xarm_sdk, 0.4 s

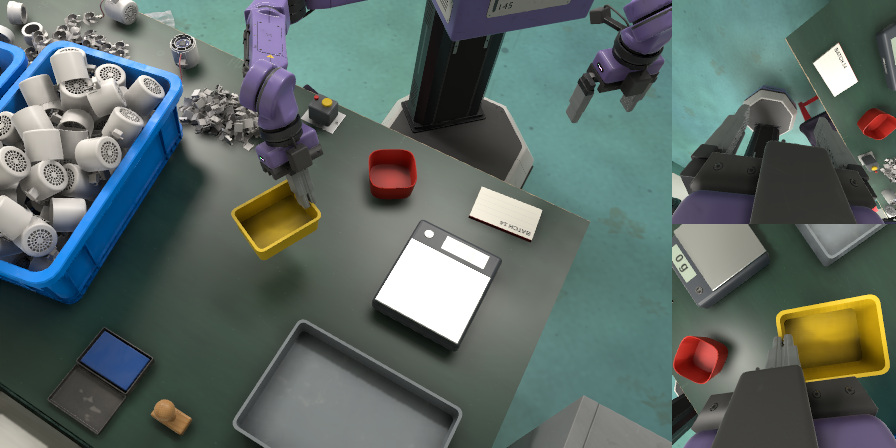R 493 -583 129, 44 16 -88, 35 -94 1, 3. L 493 -55 222, 0 0 -100, 0 -100 0, 94. Camera 1051 -689 1030, -48 14 -87, 25 97 2
right.set_servo_cartesian([493.3, -583.4, 129.3, 179.6, -28.2, 20.8])
right.set_gripper_position(24)
left.set_servo_cartesian([493.2, -54.7, 222.2, -180.0, 0.0, 0.0])
left.set_gripper_position(850)

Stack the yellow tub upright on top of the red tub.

right.set_servo_cartesian([456.1, -526.9, 130.7, 180.1, -28.1, 39.4])
right.set_gripper_position(0)
left.set_servo_cartesian([493.2, -54.8, 222.3, -180.0, 0.0, 0.0])
